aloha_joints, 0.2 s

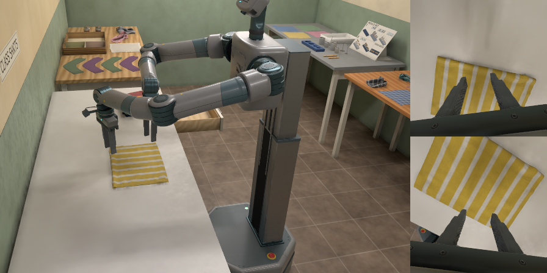R joints 78 28 -95 114 73 -84 65, 515 -76 905, 4 1 -100, 38 -92 0, 57. L joints 78 7 -88 63 80 -85 -102, 703 1 904, -3 -1 -100, 38 -92 0, 54. Torso joints 775. Base. Camera 679 1534 1805, -23 -84 -49, -97 24 4
[1.360, 0.130, -1.534, 1.099, 1.404, -1.491, -1.777, 0.42, 1.362, 0.487, -1.663, 1.996, 1.282, -1.463, 1.141, 0.44, 0.775, 0.000, 0.000, 0.000]

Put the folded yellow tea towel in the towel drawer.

[1.361, 0.103, -1.562, 1.090, 1.414, -1.474, -1.894, 0.46, 1.336, 0.454, -1.656, 2.000, 1.257, -1.482, 1.316, 0.44, 0.775, 0.000, 0.000, 0.000]
